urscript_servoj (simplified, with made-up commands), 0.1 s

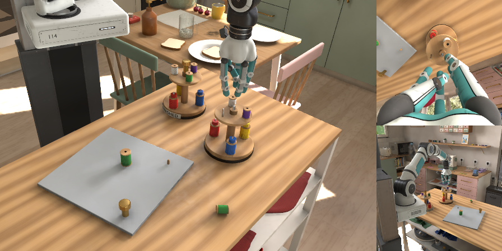R joints -31 46 69 0 64 5, 633 346 226, 0 0 -100, 89 45 0, 35, tips 0 21 134, 26 -4 155, 17 24 156, -13 23 155, -29 -3 155. Torso joints 724. Base. Camera 1370 -234 754, -69 41 -59, 48 88 5
servoj([-0.5421, 0.8094, 1.2015, -0.0010, 1.1237, 0.0795])
rq_move(198)
set_thumb([0.000, 0.021, 0.134])
set_index([0.026, -0.004, 0.155])
set_middle([0.017, 0.024, 0.156])
set_ring([-0.013, 0.023, 0.155])
set_little([-0.029, -0.003, 0.155])
set_torso([0.724])
set_base([0.000, 0.000, 0.0000])

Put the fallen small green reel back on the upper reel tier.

rq_move(205)
set_index([0.021, -0.003, 0.152])
set_middle([0.014, 0.020, 0.154])
set_ring([-0.012, 0.021, 0.154])
set_little([-0.023, -0.002, 0.153])
